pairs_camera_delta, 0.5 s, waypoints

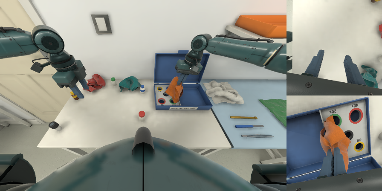R 207 -73 543, -14 67 73, -99 -9 -10, 3. L -266 -19 429, 1 67 74, 0 -74 67, 44. Base. Head 0 48. Camera 489, 0 -67 -74

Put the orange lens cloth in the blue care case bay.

R: position x=+97 y=+45 z=+52 rotation rx=+0.3 ry=-12.3 rz=+11.8 grip=-2 | L: position x=+0 y=+0 z=+0 | head pan=-0.1 tilt=-0.1
